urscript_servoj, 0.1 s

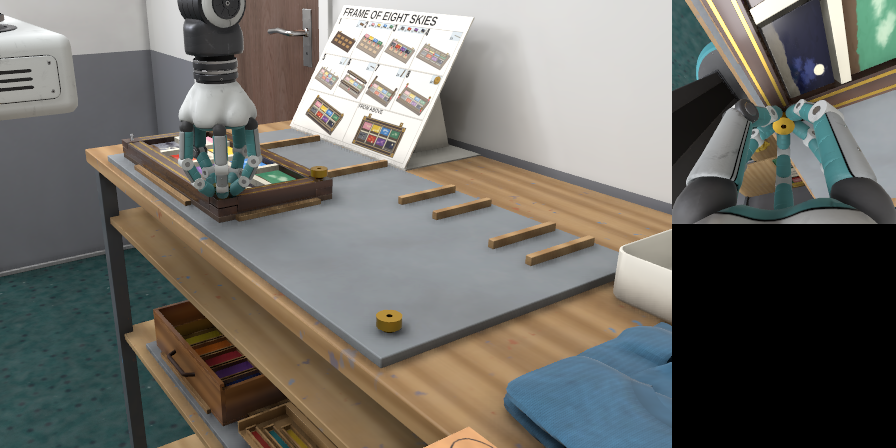R joints -7 27 140 1 13 83, 381 38 63, 0 0 -100, 22 -98 0, 19, tips 0 -17 146, 17 -5 146, 10 14 146, -11 14 146, -18 -6 146. Torso joints 776. Base. Camera -13 -855 369, 51 78 -36, 83 -55 0
servoj([-0.1134, 0.4693, 2.4454, 0.0170, 0.2288, 1.4501])
rq_move(224)
set_thumb([0.000, -0.017, 0.146])
set_index([0.017, -0.005, 0.146])
set_middle([0.010, 0.014, 0.146])
set_ring([-0.011, 0.014, 0.146])
set_little([-0.018, -0.006, 0.146])
set_torso([0.776])
set_base([0.000, 0.000, 0.0000])

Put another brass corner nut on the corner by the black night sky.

servoj([-0.1158, 0.4706, 2.4478, 0.0130, 0.2159, 1.9101])
rq_move(248)
set_thumb([0.000, 0.001, 0.134])
set_index([-0.008, 0.001, 0.129])
set_middle([-0.005, -0.006, 0.130])
set_ring([0.004, -0.004, 0.130])
set_little([0.009, -0.003, 0.130])
